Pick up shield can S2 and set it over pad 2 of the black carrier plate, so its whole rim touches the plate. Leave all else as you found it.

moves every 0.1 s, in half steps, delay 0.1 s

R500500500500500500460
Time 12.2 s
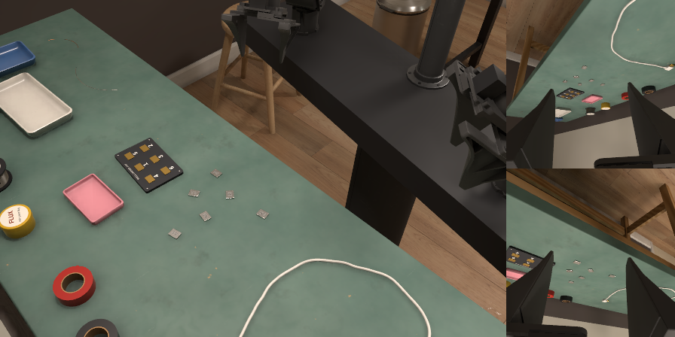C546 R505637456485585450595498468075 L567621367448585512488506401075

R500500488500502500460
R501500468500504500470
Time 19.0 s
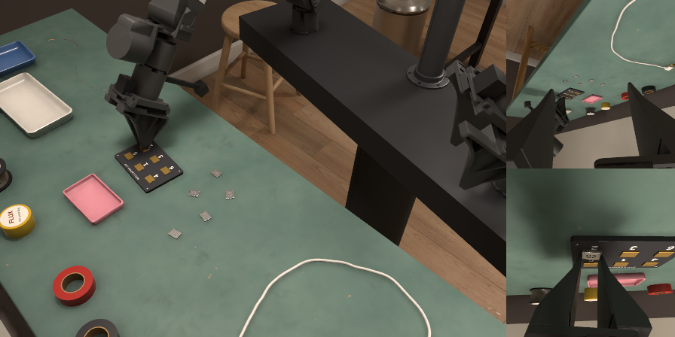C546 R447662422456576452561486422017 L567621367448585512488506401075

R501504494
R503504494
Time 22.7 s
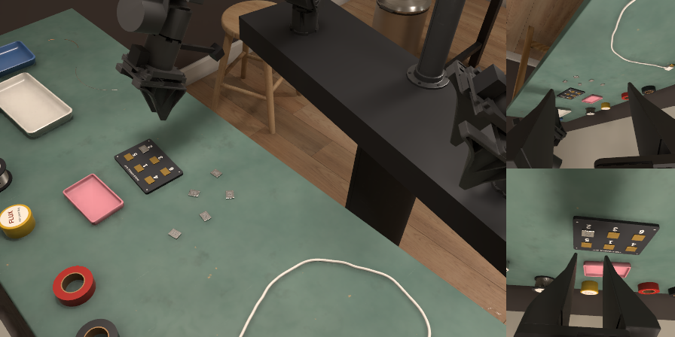C546 R456647427458583463561496421027 L567621367448585512488506401075

hold
hold
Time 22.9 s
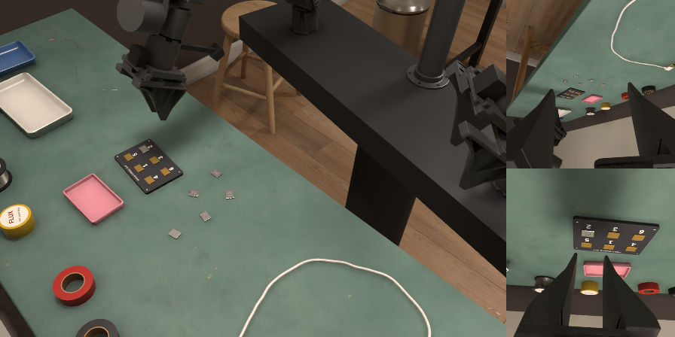C546 R456647427458583463561496421027 L567621367448585512488506401075

done
